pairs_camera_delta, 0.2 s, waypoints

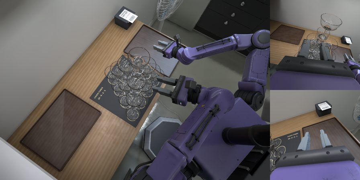R 141 -278 906, -69 -45 56, 67 -69 28, 36. L 89 -23 569, -83 -26 49, 44 -84 31, 36. Base. Camera 910, 6 -32 -95

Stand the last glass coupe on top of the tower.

done
